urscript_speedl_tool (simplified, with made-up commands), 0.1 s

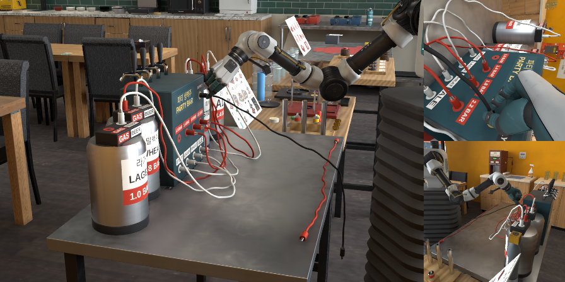R -9 388 1766, -62 73 28, -27 14 -95, 0, tips 19 37 125, 17 54 126, 6 45 63, -10 42 56, -22 41 51. Base. Camera 630, 0 30 95, 100 0 0

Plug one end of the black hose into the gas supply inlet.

speedl(in_tool([0.038, 0.011, -0.030, 0.00, 0.00, 0.00]), a=5)
rq_move(254)
set_thumb([0.000, 0.000, 0.000])
set_index([0.000, 0.000, 0.000])
set_middle([0.000, 0.000, 0.000])
set_ring([-0.005, 0.011, -0.005])
set_little([0.000, 0.000, 0.000])
set_base([0.000, 0.000, 0.00])
